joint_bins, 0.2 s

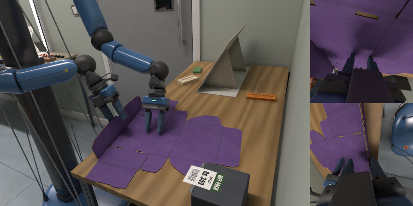R joints -39 -15 109 -14 -76 129, 369 -52 78, 39 1 -92, -92 -2 -39, 51. L joints -15 13 65 31 -71 99, 491 -5 20, 2 -51 -86, 100 4 0, 40. Torso joints 813. Base. Camera 828 -641 513, -40 79 -47, 91 40 -10

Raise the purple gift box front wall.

135 134 120 126 139 122 136 128 128 128 128 128 128 108 128 128 128 128
